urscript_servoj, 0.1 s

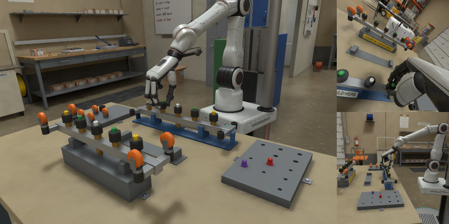R joints -5 -14 127 -22 36 12, 538 41 107, 0 1 -100, 99 -11 0, 23, tips 22 45 176, 34 89 178, 9 89 178, -14 61 80, -31 60 72. Torso joints 403. Base. Camera 1085 815 402, -56 -76 -33, -79 61 -5
servoj([-0.0945, -0.2436, 2.2237, -0.3917, 0.6262, 0.2078])
rq_move(212)
set_thumb([0.022, 0.045, 0.176])
set_index([0.034, 0.089, 0.178])
set_middle([0.009, 0.089, 0.178])
set_ring([-0.014, 0.061, 0.080])
set_little([-0.031, 0.060, 0.072])
set_torso([0.403])
set_base([0.000, 0.000, 0.0000])

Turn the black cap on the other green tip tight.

servoj([-0.1682, -0.2319, 2.2122, -0.6513, 0.7192, 0.5656])
rq_move(241)
set_thumb([0.023, 0.055, 0.173])
set_index([0.033, 0.083, 0.176])
set_middle([0.008, 0.083, 0.176])
set_ring([-0.014, 0.061, 0.079])
set_little([-0.031, 0.060, 0.073])
set_base([0.000, 0.000, 0.0001])
